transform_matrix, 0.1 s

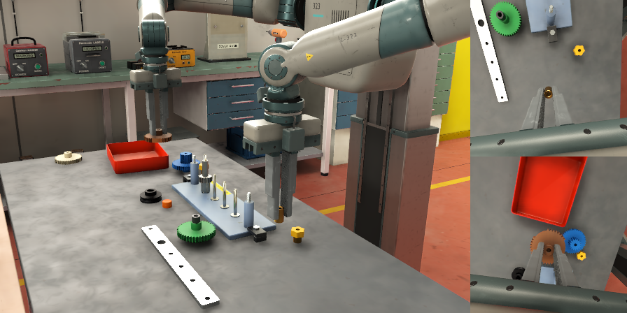R 523 -227 932, 0 1 -100, -100 0 0, 21. L 504 366 920, 1 0 -100, -100 0 -1, 16. Base. Camera 959 1064 1286, -44 -84 -30, -89 46 0
right matrix: 0.002 -1.000 -0.001 0.523 -1.000 -0.002 0.005 -0.227 -0.005 0.001 -1.000 0.932; gripper: 0.021
left matrix: 0.000 -1.000 0.005 0.504 -1.000 0.000 0.000 0.366 0.000 -0.005 -1.000 0.920; gripper: 0.016
base: 0.000 0.000 0.000

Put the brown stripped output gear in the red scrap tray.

right matrix: 0.001 -1.000 0.000 0.532 -1.000 -0.001 0.000 -0.296 0.000 0.000 -1.000 0.922; gripper: 0.000
left matrix: 0.000 -1.000 0.006 0.504 -1.000 0.000 0.001 0.366 -0.001 -0.006 -1.000 0.920; gripper: 0.000
